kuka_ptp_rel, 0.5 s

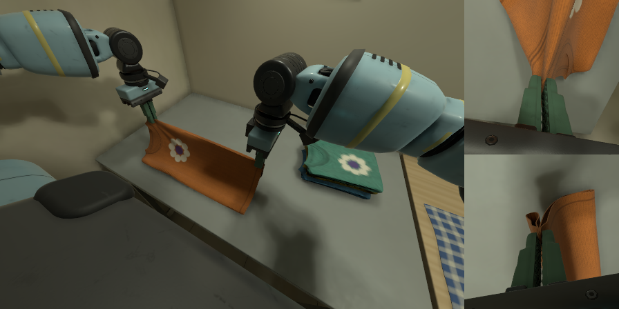R joints 127 -3 -88 79 100 -93 -7, 459 95 934, -6 1 -100, -100 1 6, 4. L joints -4 112 28 97 108 -83 -73, 459 492 934, -6 -1 -100, -100 -1 6, 4. Torso joints 355. Base. Head 29 49. Camera 201 37 1253, 58 32 -75, 48 -88 0

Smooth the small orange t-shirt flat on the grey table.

R: PTP_REL {A1 1.56, A2 0.63, A3 3.26, A4 5.23, A5 4.07, A6 -2.59, A7 5.50}
R: GRIP(6.0)
L: PTP_REL {A1 8.84, A2 -4.81, A3 -1.66, A4 4.76, A5 -1.01, A6 -9.28, A7 2.01}
L: GRIP(5.6)
